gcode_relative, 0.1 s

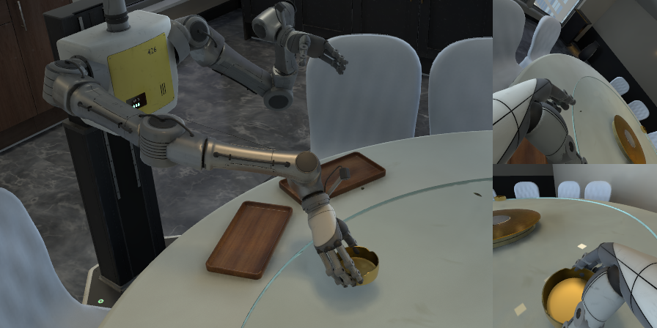R 902 -106 78, 51 26 -82, 46 -89 0, 93, tips 10 -3 134, 26 106 136, 8 105 136, -11 103 131. L 532 312 336, 76 -60 -24, -55 -80 25, 104, tips 9 10 133, 25 -112 135, 6 -113 135, -11 -113 131. Camera 1498 -1075 1030, -59 63 -51, 76 64 -8

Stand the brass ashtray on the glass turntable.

T1 G91 G1 X0.0 Y-0.1 Z0.0 A0.0 B0.0 C0.0 S92.9
